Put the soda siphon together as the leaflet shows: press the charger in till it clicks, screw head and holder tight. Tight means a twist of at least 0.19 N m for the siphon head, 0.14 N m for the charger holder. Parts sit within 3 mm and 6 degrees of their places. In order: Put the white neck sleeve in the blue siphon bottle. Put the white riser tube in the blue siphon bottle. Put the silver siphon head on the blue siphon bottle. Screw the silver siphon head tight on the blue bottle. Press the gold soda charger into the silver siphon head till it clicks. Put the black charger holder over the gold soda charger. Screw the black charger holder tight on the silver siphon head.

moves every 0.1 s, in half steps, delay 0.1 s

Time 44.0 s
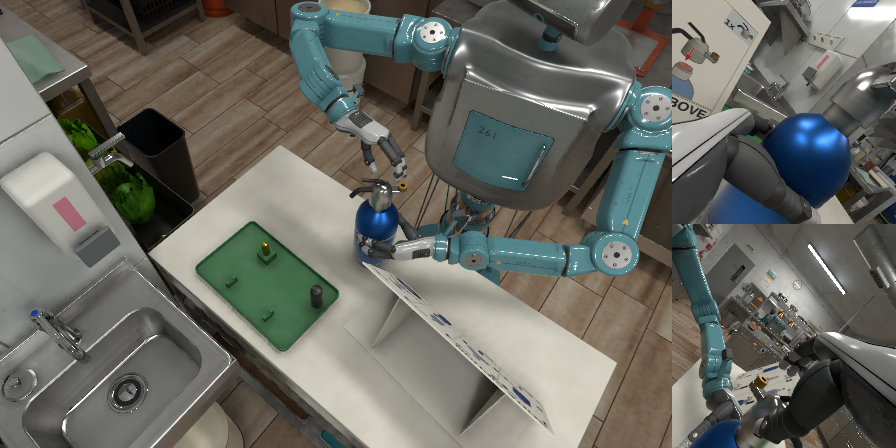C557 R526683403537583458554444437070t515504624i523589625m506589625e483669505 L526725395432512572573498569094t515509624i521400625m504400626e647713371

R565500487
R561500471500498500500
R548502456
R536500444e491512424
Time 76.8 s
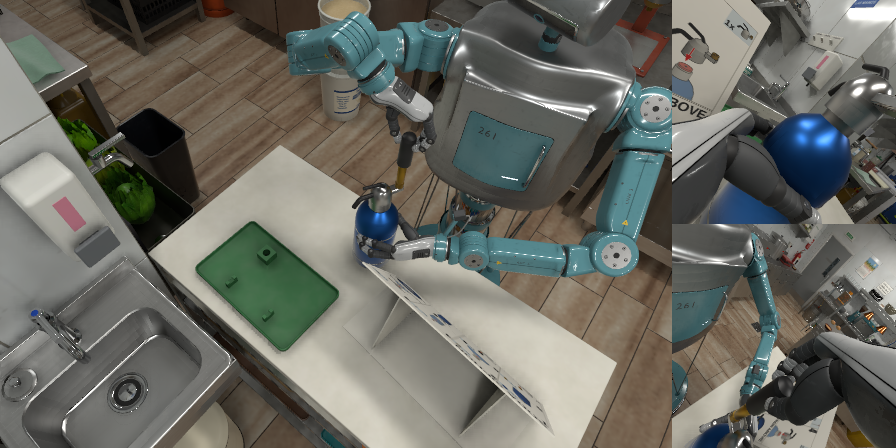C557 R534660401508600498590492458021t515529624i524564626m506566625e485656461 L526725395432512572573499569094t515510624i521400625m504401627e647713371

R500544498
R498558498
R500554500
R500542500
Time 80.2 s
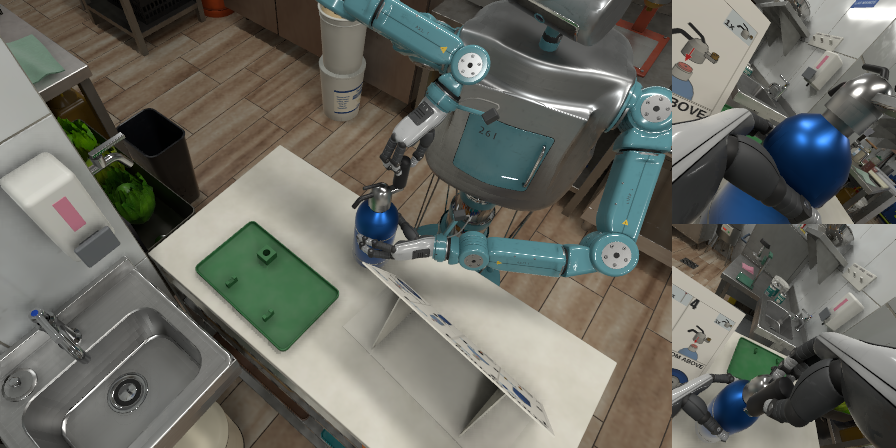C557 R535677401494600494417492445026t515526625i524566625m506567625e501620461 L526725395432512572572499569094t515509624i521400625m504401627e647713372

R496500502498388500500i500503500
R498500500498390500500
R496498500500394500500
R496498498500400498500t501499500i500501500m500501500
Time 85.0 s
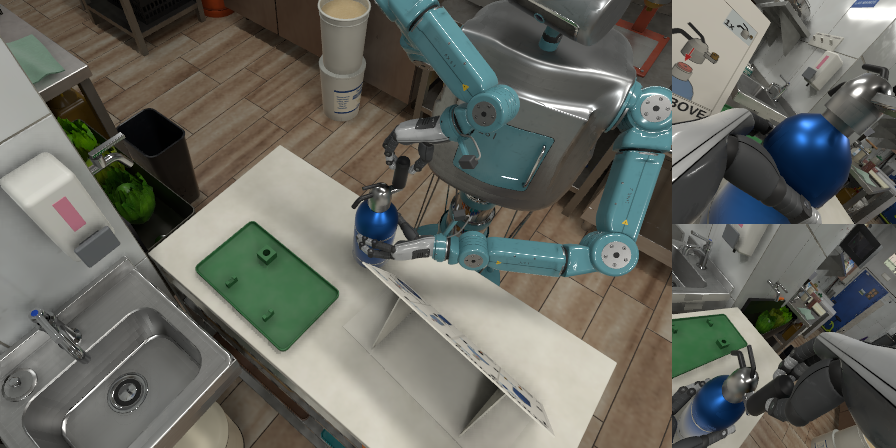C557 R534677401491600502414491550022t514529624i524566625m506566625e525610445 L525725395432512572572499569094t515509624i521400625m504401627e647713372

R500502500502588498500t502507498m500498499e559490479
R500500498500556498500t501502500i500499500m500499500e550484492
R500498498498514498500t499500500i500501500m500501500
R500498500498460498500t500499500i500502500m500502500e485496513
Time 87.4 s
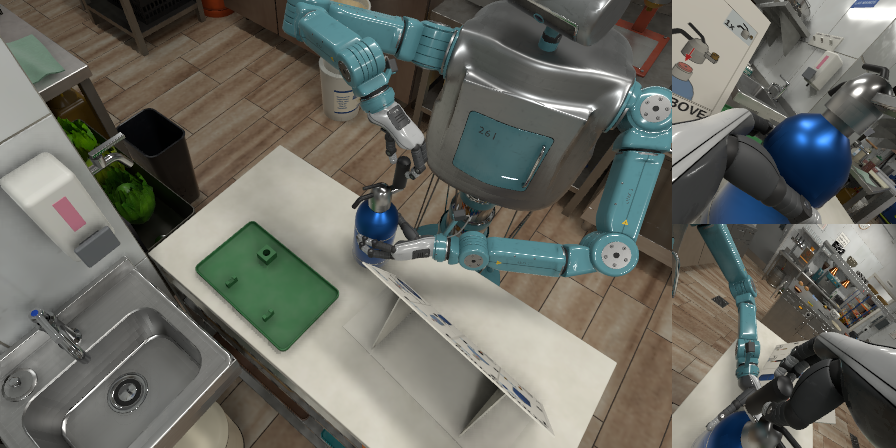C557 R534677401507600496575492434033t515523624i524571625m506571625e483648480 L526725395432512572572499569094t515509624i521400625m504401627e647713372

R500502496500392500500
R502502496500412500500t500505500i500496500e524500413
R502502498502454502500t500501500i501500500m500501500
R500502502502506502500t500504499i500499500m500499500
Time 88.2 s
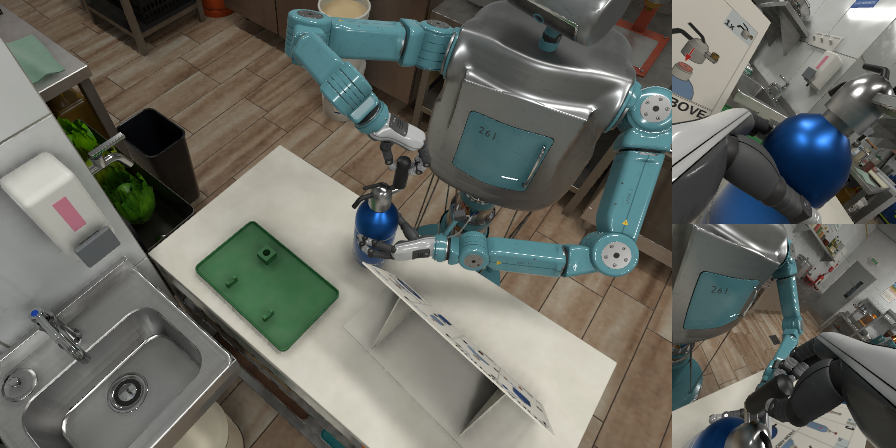C557 R534677401508600499595492469023t514528624i524567625m506566624e484650470 L526725395432512572573499569094t515510624i521400625m504401627e647713371

R502500502500602500500t503505499
R502500500498598498500t503507498i500496499m500498499
R502500500498596498500t503508498i499496499m500498499e509470530
R504500502498594500500t503509498m500497499
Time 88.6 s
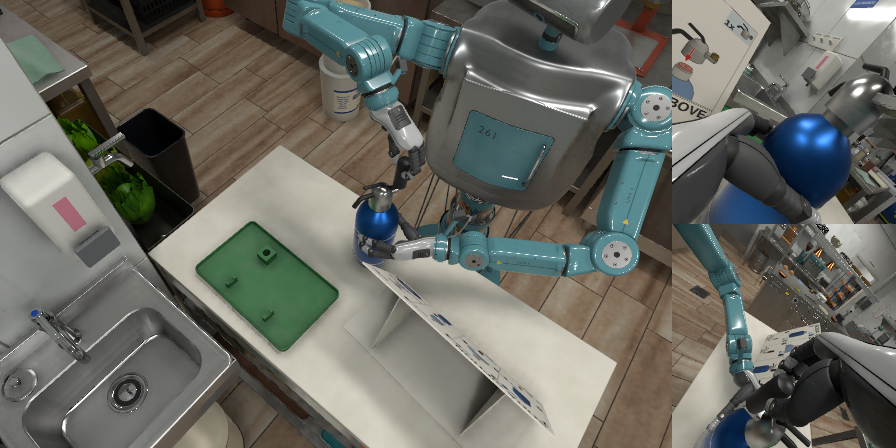C557 R534678401505600494548492413022t514529624i524566625m506565625e483647485 L526725395432512572573499569094t515510624i521400625m504401627e647712371

R504500500500596500500i499495499
R504500498500600500500
R502500498498604502500e547414428
R502500498498608502500
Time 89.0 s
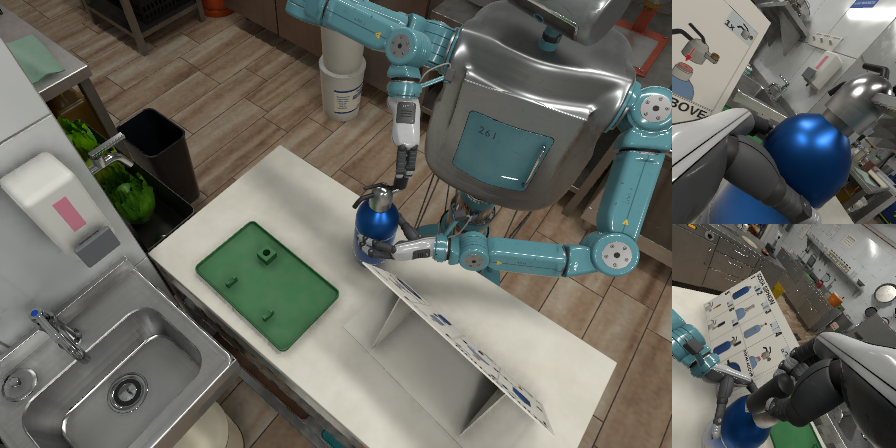C557 R534678401501600492480492402021t514529624i524566625m506565624e487636481 L526725395432512572573499569094t515510624i521400625m504401627e647713371

R502500496500610502500t504509498e578412404
R502500496500608502500
R502498496500608502500e590444410
R500500496500608502500e597446426
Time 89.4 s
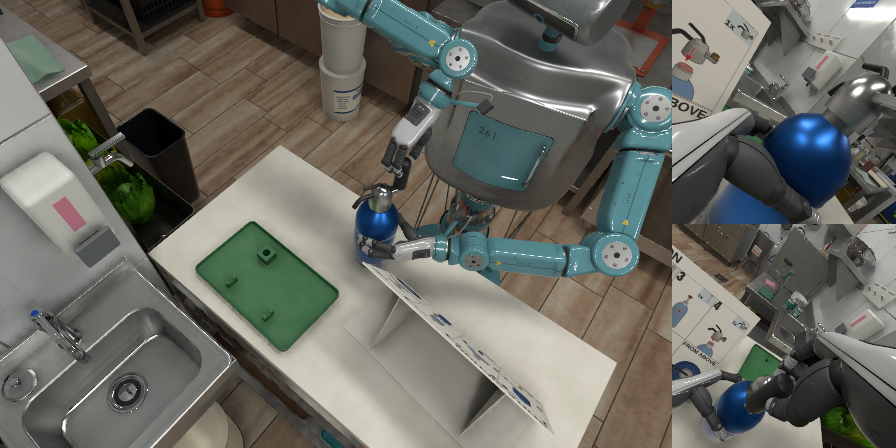C557 R535678401495600494417492445021t514529624i524566625m506565624e501619463 L526725395432512572573499569094t515509624i521400625m504401627e647713371

R500500496500608504500e605448439
R500500496500610504500e594466446
R498500496500610502500
R496500496500608502500
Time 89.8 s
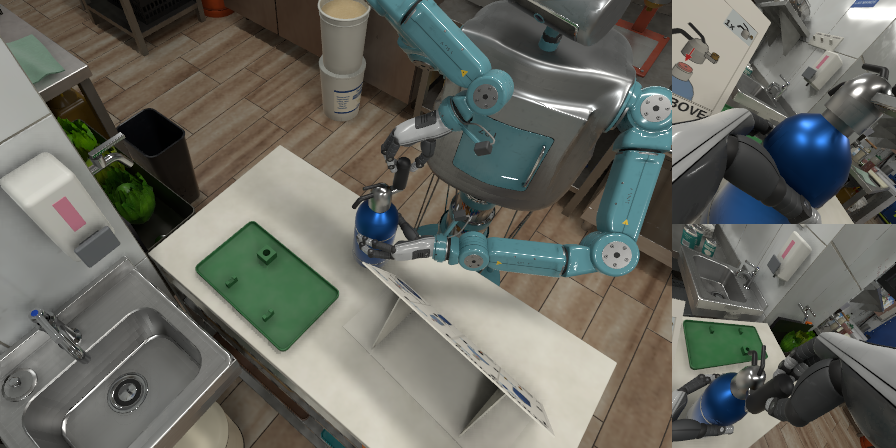C557 R535678401492600500403492521021t514529624i524566625m506565624e521610449 L526725395432512572573499569094t515509624i521400625m504401627e647713371

R496500496500606502500e532514454
R498500498502602502500e561494469
R498500498500572502500e563484485
R498498496498532502500
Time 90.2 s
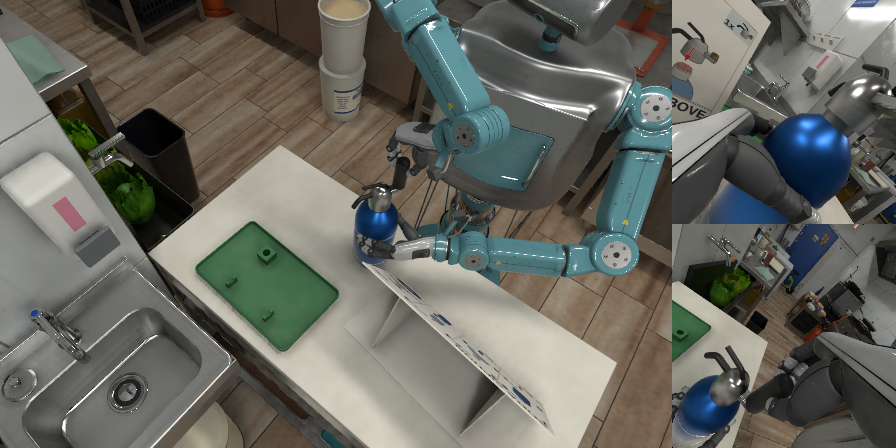C557 R535678401494600507445491583021t514529624i524566625m506565624e531611440 L525725395432512572573499569094t515509624i521400625m504401627e647713371

hold
hold
hold
Rt503506499i499496499
R496498500t501502500i500499500m500499500
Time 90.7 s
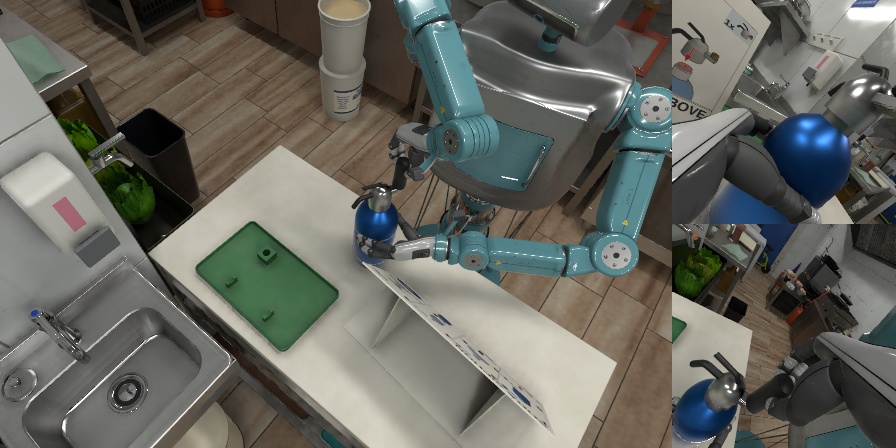C557 R535678401495600507457492590021t515529624i524566625m506565625e535610440 L525725395432512572573499569094t515509624i521400625m504401627e647713371

R498496500500494502500t500499500i500501500m500501500
R498498500500460502500t500499500i500502500m500502500e488494511
R500498502500422500500t500499500i500502500m500502500
R500498504500404500500t500498500i500503500m500503500
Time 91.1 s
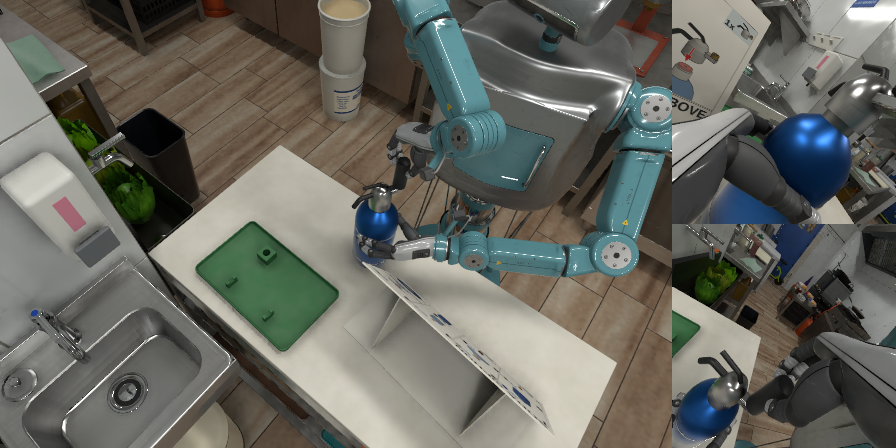C557 R534678401493600506440491580025t514527624i524568625m506567625e534609441 L526725395432512572573499569094t515509624i521400625m504401627e647713371

R500500504500400500500i500502500
R500500502500400500500t500498500e446498549
R498500502500400500500t500499499
R498500502500400500500t500499500m500501500
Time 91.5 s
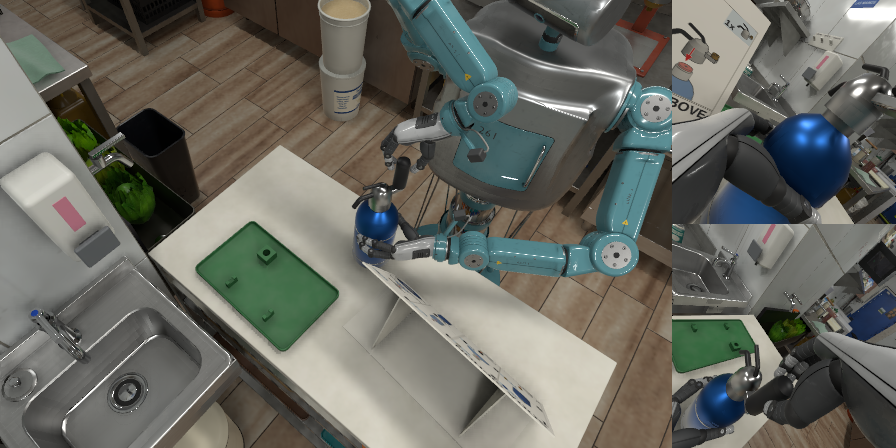C557 R535677401491600500402491518030t514525624i524570625m506569625e526606450 L526725395432512572572499569094t515509624i521400625m504401627e647713372

R500498504500400500500t501499500
R498500502500400500500m500501500e401548565
R496500502500400500500t501502500i500497500m500498500
R494502500500402498500t500504500i500495500m500496500
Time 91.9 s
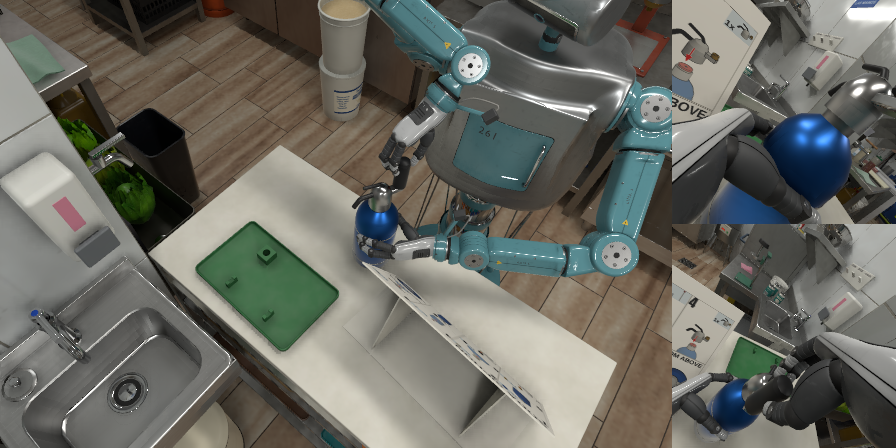C557 R534677401493600494416491446031t515524624i524570625m506570625e509611464 L526725395432512572572499569094t515509624i521400625m504401627e647713371

R496500502500408500500
R498502502500442500500t500503500i500497500m500497500
R500504500500484500500i500499500m500501500
R502504498502538498500t500505499i499497499m500499499e531462469
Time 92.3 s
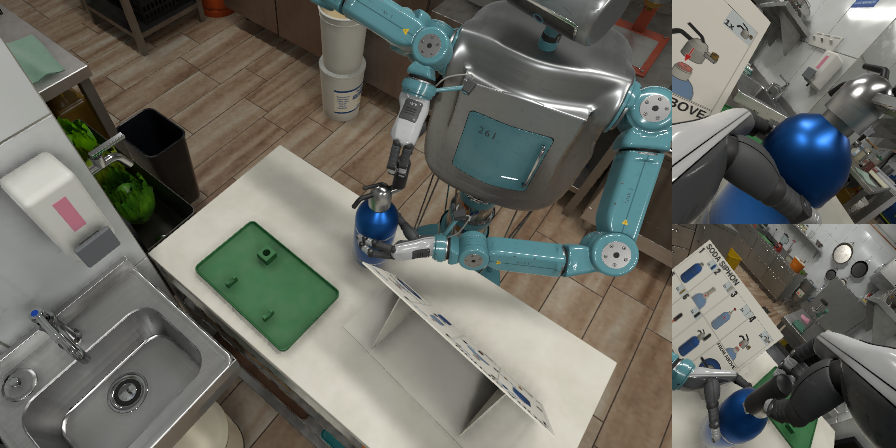C557 R534677402497600491455490411025t515527624i524567626m506566625e493626478 L526725395432512572572499569094t515510624i521400625m504401627e647713371

R502502498502580498500t501506498i499496498m500498499
R502500496500598500500t501505499i499496499m500498499
R502500496500602502500e588444414
R502500498500602502500t502506499
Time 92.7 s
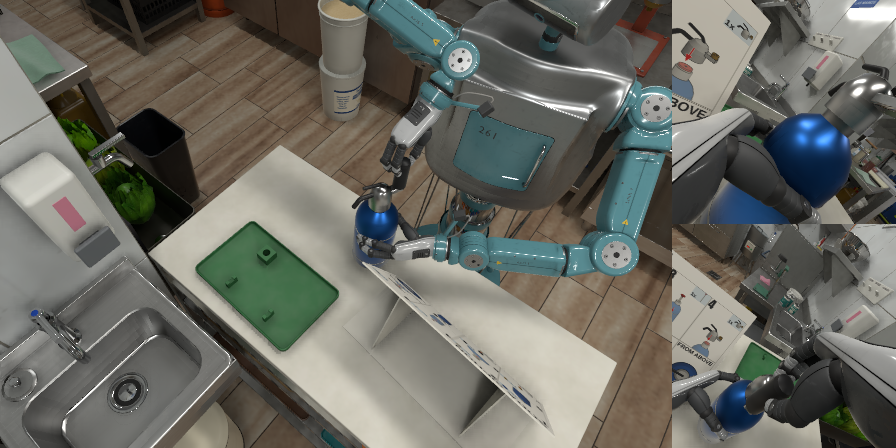C557 R534678401494600494415492449024t514527624i523566625m506566624e503616467 L526725395432512572573499569094t515509624i521400625m504401627e647713372

R502500498500602502500t502508498m500498500
R500500496500600500500i500496499e567488433 Lt499462503
R498500496500600500500t502510498i500494499m500496499e565492443
R498500496500600502500e564494453
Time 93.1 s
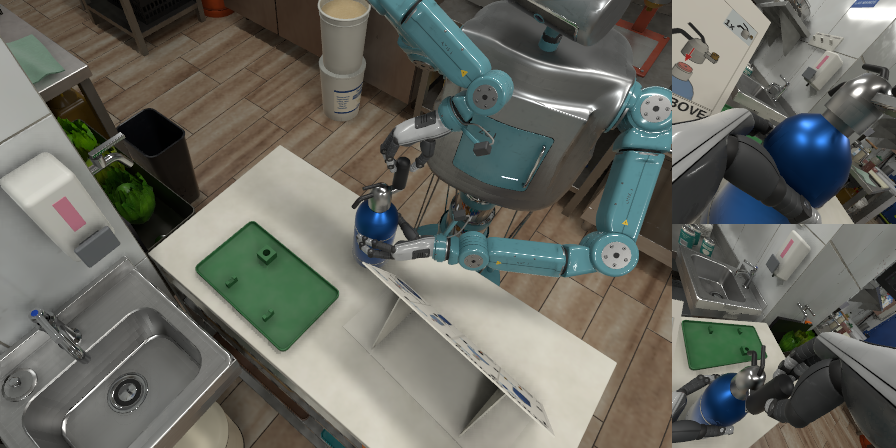C557 R535678401492600500403492521023t514527624i524566625m507566625e519610451 L525725395432512572573499569094t515509624i521400625m504401627e647713371

R498500496500600502500t503510498
R498500496500600500500e530514461
R496502498500594500500t503507498i499497499m500498499e545500472
R498498498500560500500t501502500i500499500m500499500e543492486
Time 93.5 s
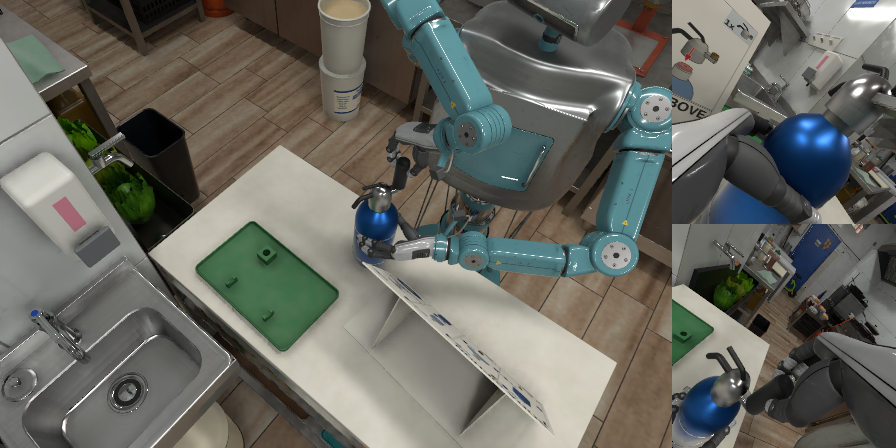C557 R535678401493600507442491581023t514527624i524565626m507565625e530611441 L525725395432512572573499569094t515509624i521400625m504401627e647713371

R498496498500514500500t500499500i500501500m500501500
R498498500500462500500t500499500i500501500m500501500e487496513
R500500502498420500500t500498500i500502500m500502500
R500500504498402500500t500498500i500503500m500503500
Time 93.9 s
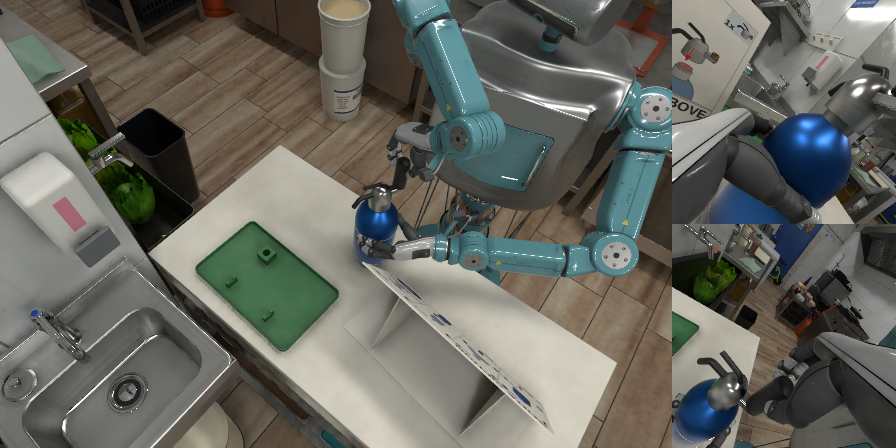C557 R534678401493600506440491580026t514526624i524566626m507567625e534609440 L526725395432512572573499569094t515509624i521400625m504401627e647713371

R500498504500400500500t500497500i500503500
R500500502502400500500t501498500i500503500m500502500e446496549
R500500502500400500500m500502500
R498500502500400498500
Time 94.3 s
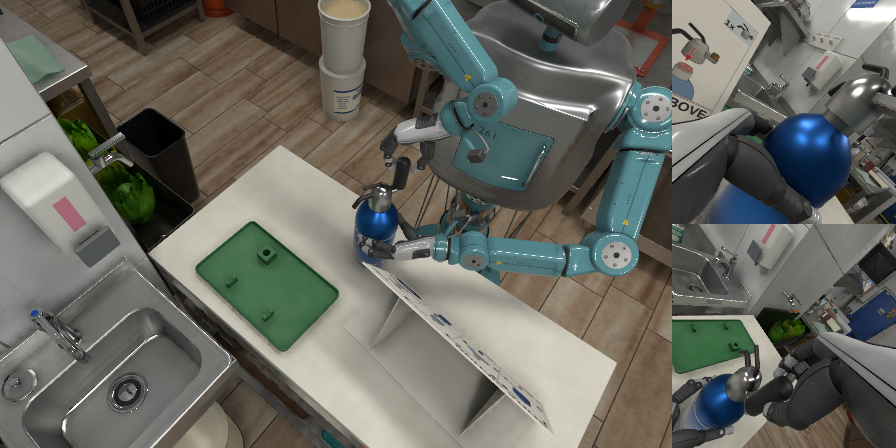C557 R534678401491600500402491518031t514523624i524570626m507570625e527606450 L526725395432512572573499569094t515509624i521400625m504401627e647713371

R498500502500400498500
R498500502500400500500e401548565
R498500502500400500500t501503500i499496499m500498500
R496500502500402498500t501505500i499494499m500496500
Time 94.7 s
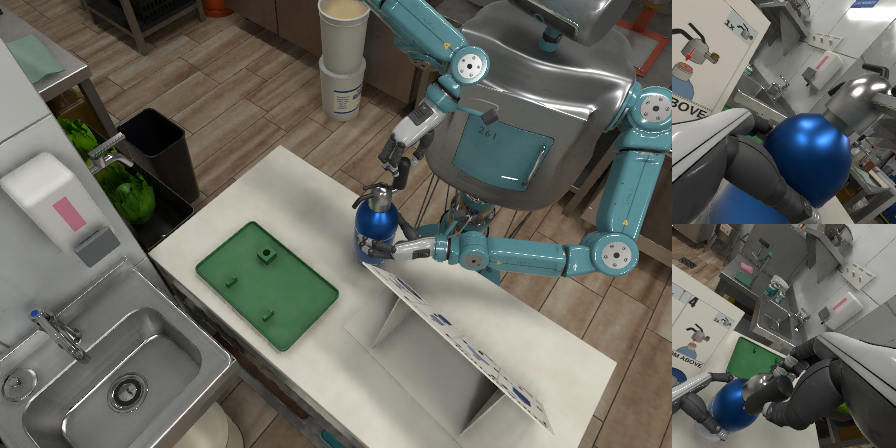C557 R534677401493600494416491446032t515523624i524571626m507571625e509611464 L526725395432512572573499569094t515509624i521400625m504401627e647713371

R496500502500408500500i500495500
R498502500500442500500t500504500i500500501m500496500
R500504500500484500500t500501500i500499500m499500500
R502504498500538500500t500505499i499497499m500499500e529464471
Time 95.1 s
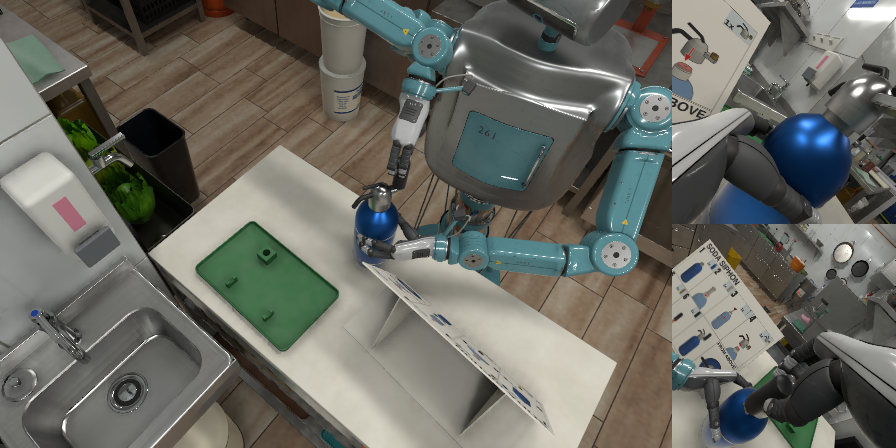C557 R534677401497600491455491411025t516527624i524568626m507567625e493626478 L526725395432512572572499569094t515509624i521400625m504401627e647713371

R502504498500580498500t500506498i499495498m500499499
R502500498500598500500t500505499i499497499e584428416
R502500498500602500500t502505499i500497499
R502500496500602502500t503506498i500497499m500499499
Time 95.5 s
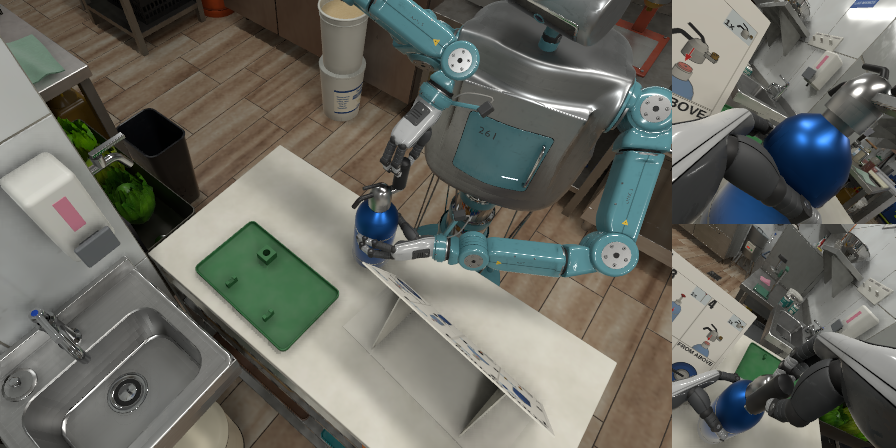C557 R534678401494600494415492449023t514528624i524566625m507566624e503615467 L526725395432512572573499569094t515509624i521400625m504401627e647713371

R500500496500602502500t503507498e579476422
R500500496500602500500t503508498i499495499m500497500
R500500496500602500500e565494443
R498500496502602500500e566494451
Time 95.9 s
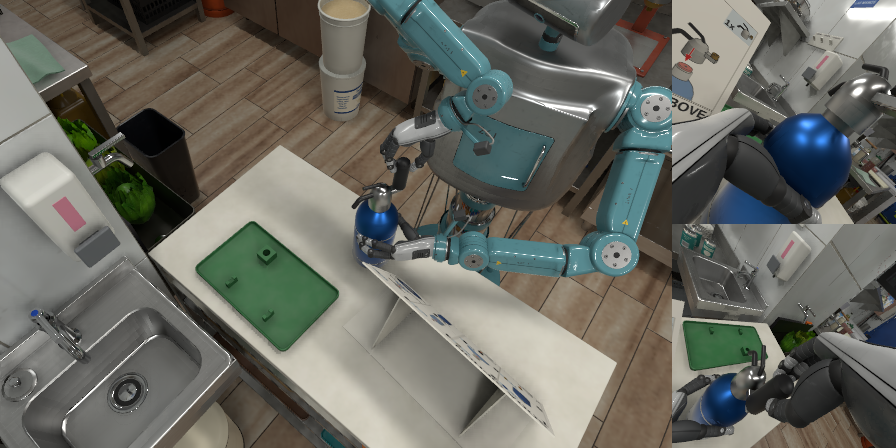C557 R535678401492600500402492520022t514529623i524566625m507565624e519610451 L526725395432512572573499569094t515509624i521400625m504401627e647713371

R498498496502602502500t504509498
R498500496500602502500e532514458
R496500496500596500500e547502472
R498500498500560500500e543492486
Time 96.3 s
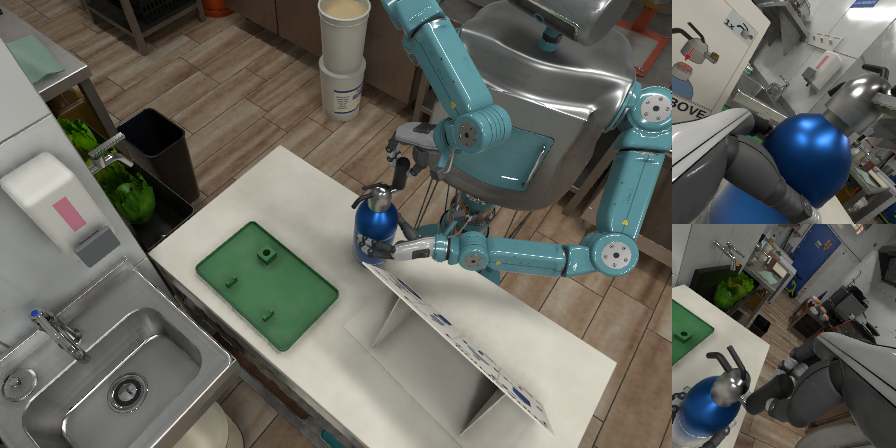C557 R534678401493600507442491581021t514528623i524566625m507564624e530611441 L525725395432512572573499569094t515509624i521400625m504401627e647713371

R498500498498522500500
hold
hold
R498498498t502504499i500497499m500499499
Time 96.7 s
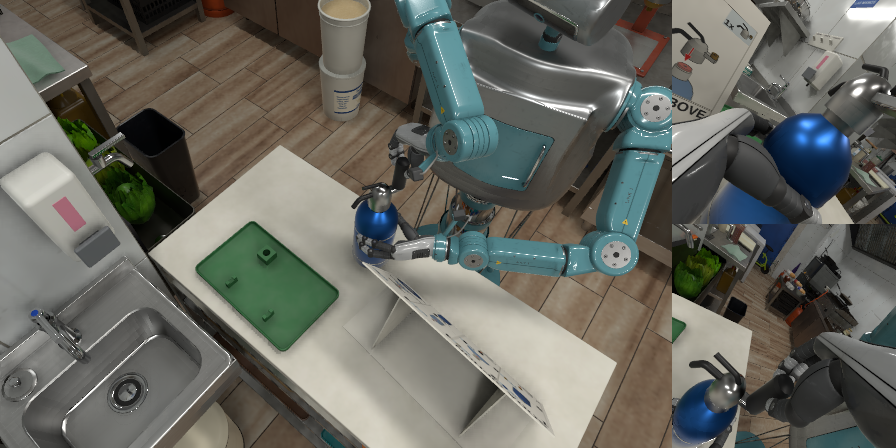C557 R534678401495600507457491590021t514529623i524566625m507565624e535610440 L525725395432512572573499569094t515509624i521400625m504401627e647713372

R498496498500494500500t500499500i500499500m500499500
R498496500500460500500i500501500m500501500e485498513
R500498502500422500500t500499500i500502500m500502500 Lt497462503
R500498502500402500500t500499500i500503500m500503500
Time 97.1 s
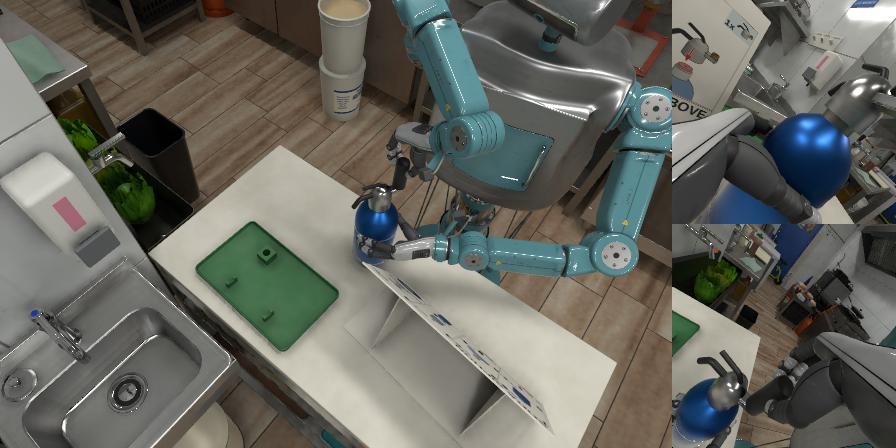C557 R534678401493600506440491580024t514526624i524567625m506565625e534609441 L526725395432512572573499569094t515509624i521400625m504401627e647713372

R502500502500398500500t500498500m500503500 L500500500
R500500504500400500500e446494549
R500500504500400500500m500501500
R498500502500400498500i500501500m500501500
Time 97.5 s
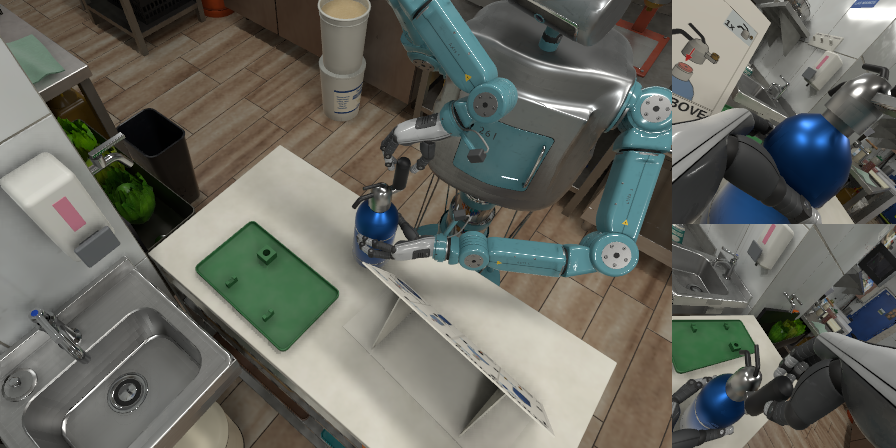C557 R534678401491600500402491517029t514525624i524569625m506569625e526606450 L526725395432512572572499569094t515509624i521400625m504401627e647713372

R500500502500400500500t501499500m500502500e413528562
R498500502500402500500i500501500
R496500502500402498500t501502500i500498500m500498500
R496500502500400498500t500504500i500496500m500496500
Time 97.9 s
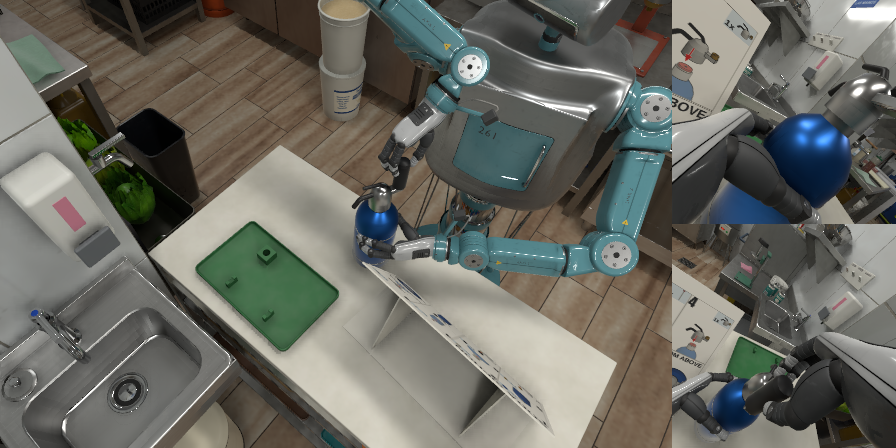C557 R534678401493600494416491446031t515524624i524570625m507570625e509611463 L526725395432512572572499569094t515510624i521400625m504401627e647713372

R496502502500406500500i500495500
R496502500500442500500t500503501m500497501
R498502498500486500500t501500500i500499500m500501500
R502504498500538500500t501504499i499498499m500499499
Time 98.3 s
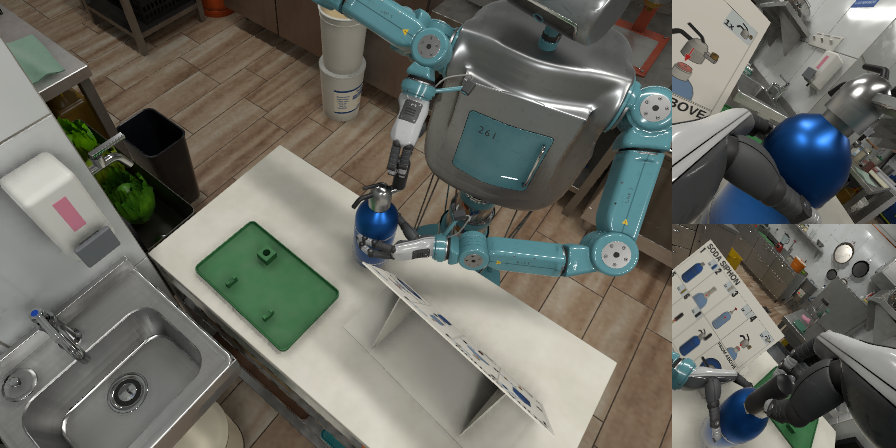C557 R534678402498600491455491411025t515527624i524567626m506566625e493625478 L525725395432512572572499569094t515510624i521400625m504401627e647713372

R504504498500580500500t501507498i499497499m500498499e563432431
R504500498500598500500t501506498m500498499
R502500498500602500500
R500500498500602500500t501505499m500497499e584460418
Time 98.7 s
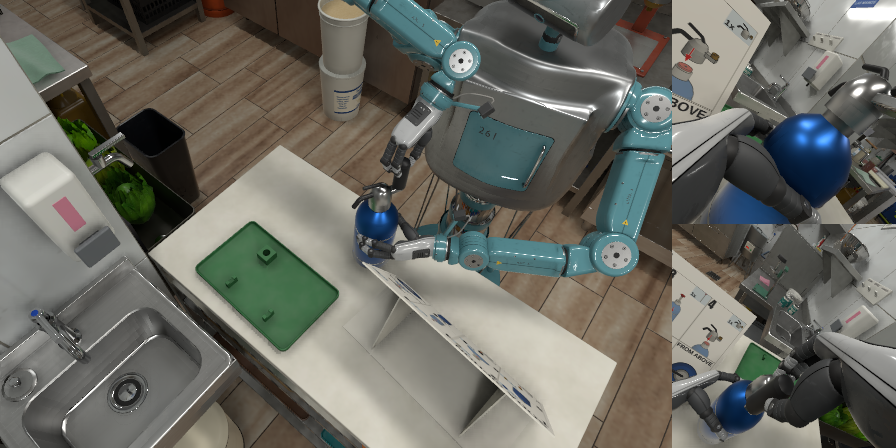C557 R534678401494600494414491449024t515528624i524567625m507567625e504615467 L526725395432512572573499569094t515509624i521400625m504401627e647713371

R500500498500602500500t501507499i500497499
R500500496500600502500
R500500496502600502500t501509498i500496499m500496499e563496443
R500500498500600500500e566494455
